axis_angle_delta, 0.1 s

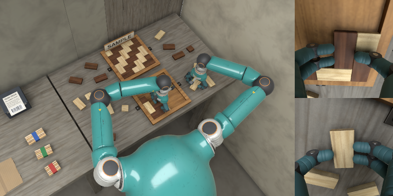R 438 -371 10, 0 -1 -100, 84 54 -1, 29, tips 0 -25 130, 12 22 131, -12 22 131. L 388 -133 20, 0 0 -100, -98 -22 0, 30, tips 0 25 129, 12 -22 131, -12 -22 131. Base. Camera -216 254 1423, 42 -22 -88, -37 -93 5

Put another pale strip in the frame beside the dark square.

right position: 0.0 0.0 0.0; gripper: 2.8; thumb: 0.0 0.1 -0.2; index: 0.0 0.0 0.0; middle: 0.0 0.0 0.0
left position: 0.0 0.0 0.1; rotation: -0.52 -0.23 0.82 0.1; gripper: 3.7; thumb: 0.0 0.3 0.0; index: 0.0 -0.4 0.0; middle: 0.0 -0.5 0.0
